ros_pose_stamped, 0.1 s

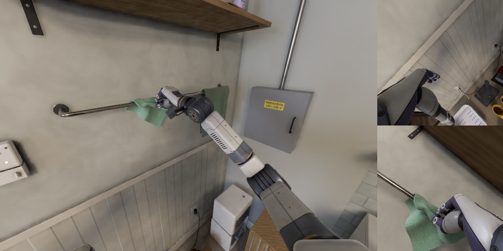R 731 -203 1444, 80 27 -53, 51 16 85, 0, tips 25 40 124, 22 56 127, 6 48 125, -12 47 122, -27 49 109. L 483 136 990, 0 -1 -100, -100 3 0, 96, tips 15 12 123, 21 -106 124, 4 -106 125, -13 -107 122, -28 -104 102. Base. Head -27 23. Camera 133 -42 1598, 82 -42 -39, -45 -89 0
right_pose: {position: {x: 0.7306, y: -0.2034, z: 1.4435}, orientation: {x: 0.514, y: 0.708, z: 0.396, w: 0.279}}
right_gripper: {position: 0.0000}
right_thumb: {thumb_x: 0.0252, thumb_y: 0.0405, thumb_z: 0.1237}
right_index: {index_x: 0.0217, index_y: 0.0559, index_z: 0.1271}
right_middle: {middle_x: 0.0058, middle_y: 0.0481, middle_z: 0.1247}
right_ring: {ring_x: -0.0121, ring_y: 0.0471, ring_z: 0.1218}
right_little: {little_x: -0.0274, little_y: 0.0489, little_z: 0.1093}
left_pose: {position: {x: 0.4826, y: 0.1365, z: 0.9898}, orientation: {x: 0.698, y: -0.716, z: 0.002, w: 0.003}}
left_gripper: {position: 0.0960}
left_thumb: {thumb_x: 0.0150, thumb_y: 0.0120, thumb_z: 0.1231}
left_index: {index_x: 0.0211, index_y: -0.1057, index_z: 0.1242}
left_middle: {middle_x: 0.0040, middle_y: -0.1062, middle_z: 0.1253}
left_ring: {ring_x: -0.0126, ring_y: -0.1069, ring_z: 0.1215}
left_little: {little_x: -0.0282, little_y: -0.1044, little_z: 0.1022}
base: {forward: 0.0000, left: 0.0000, turn_left: 0.000}
head: {pan: -0.471, tilt: 0.403}

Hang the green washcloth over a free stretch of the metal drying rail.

right_pose: {position: {x: 0.7327, y: -0.2045, z: 1.4318}, orientation: {x: 0.516, y: 0.701, z: 0.398, w: 0.289}}
right_thumb: {thumb_x: 0.0203, thumb_y: 0.0739, thumb_z: 0.1055}
right_index: {index_x: 0.0186, index_y: 0.0300, index_z: 0.1155}
right_middle: {middle_x: 0.0051, middle_y: 0.0397, middle_z: 0.1199}
right_ring: {ring_x: -0.0130, ring_y: 0.0475, ring_z: 0.1216}
right_little: {little_x: -0.0274, little_y: 0.0491, little_z: 0.1093}
left_pose: {position: {x: 0.4826, y: 0.1365, z: 0.9899}, orientation: {x: 0.698, y: -0.716, z: 0.002, w: 0.003}}
head: {pan: -0.469, tilt: 0.405}
